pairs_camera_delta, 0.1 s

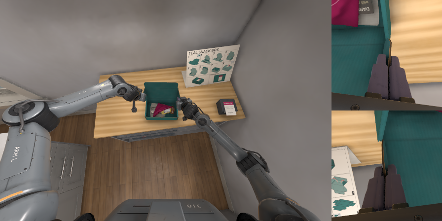R 98 -81 794, -20 -42 88, -96 25 -9, 6. L -163 -89 775, 11 0 99, -96 -26 10, 6. Base. Head 0 69. Camera 874, 0 -36 -93

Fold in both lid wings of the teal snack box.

R: position x=-14 y=+5 z=-1 rotation rx=+1.0 ry=+4.2 rz=+12.3 grip=-6 | L: position x=+13 y=+5 z=-1 rotation rx=+1.5 ry=-4.4 rz=-12.8 grip=-6 | base forward=+0 left=+0 turn_left=+0.0
